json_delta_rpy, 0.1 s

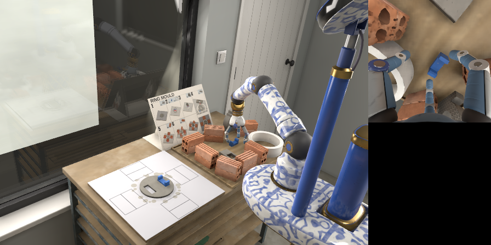R 530 -281 52, -18 0 -98, 98 0 -18, 89, tips 0 -52 147, 46 27 147, -45 26 147. Base. Camera -380 1119 984, 61 -64 -46, -69 -72 7

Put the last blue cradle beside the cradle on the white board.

{"arm": {"position": {"x": 0.4, "y": 0.3, "z": -3.4}}}
